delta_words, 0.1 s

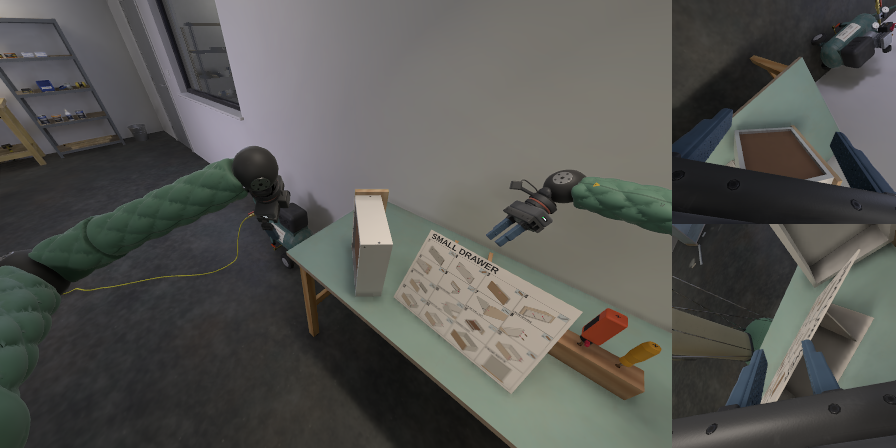R 465 462 512, -68 71 -19, 9 34 94, 40. L -162 398 533, 0 90 43, 6 -43 90, 110. Base. Camera 801, 0 62 78, 100 0 0

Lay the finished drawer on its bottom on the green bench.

R left 37 up 1 away 24 tipnear 7 cw 5 tipleft 4 L left 30 up 9 near 1 tipnear 3 ccw 8 tipright 4 open 1
